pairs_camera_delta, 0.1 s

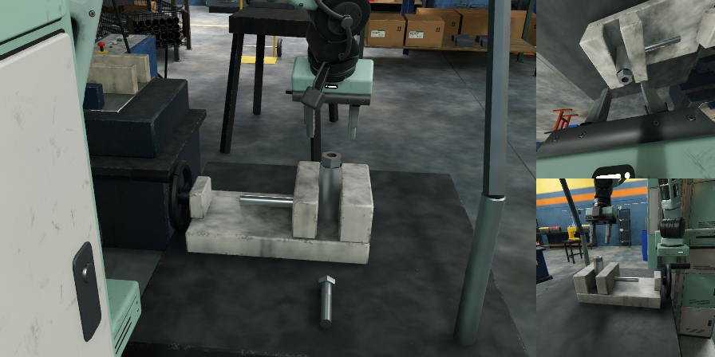R 98 -77 886, 6 65 75, -99 -7 15, 52. Camera 525, 1 -90 -43

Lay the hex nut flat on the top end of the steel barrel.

position x=-14 y=-22 z=-37 rotation rx=-0.1 ry=-0.1 rz=+0.1
